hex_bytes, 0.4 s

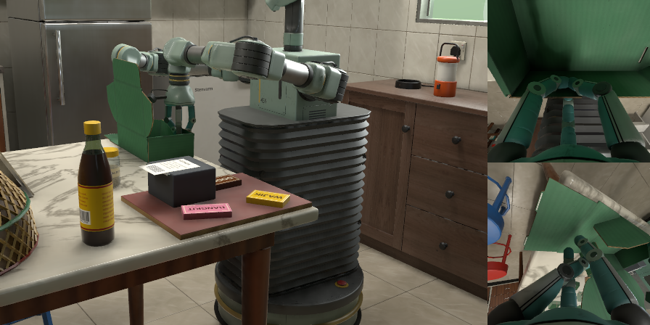R -369 412 1855, 9 87 -48, 52 -45 -73, 30, tips 0 34 129, 13 12 155, -15 8 156. L -183 400 1691, -1 100 0, -89 -1 45, 0, tips 0 5 145, 6 -3 145, -8 -6 146. Base. Camera 453, 1 27 96, 100 -2 0

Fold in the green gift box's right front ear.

B7B8967FC8D78047F8CA280080E7FF800800800800800800800800800800800800CCB800800800800800800800800800800800800
